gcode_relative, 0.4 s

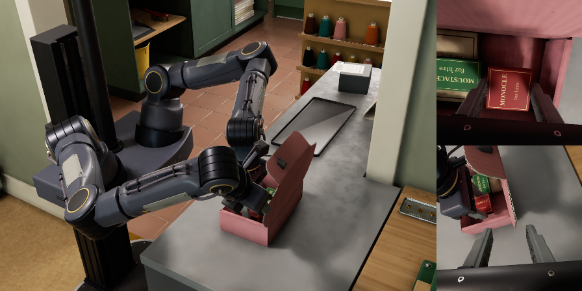R 598 -173 195, -1 61 -79, 98 -15 -12, 45. L 519 -47 56, 11 1 -99, 3 -100 -1, 57. Base. Camera 1002 -901 888, -47 69 -55, 84 54 -4

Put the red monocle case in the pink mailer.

T1 G91 G1 X0.4 Y-0.2 Z-0.3
T2 G91 G1 X0.0 Y0.3 Z-32.0 A0.1 B0.1 C0.5 S72.3
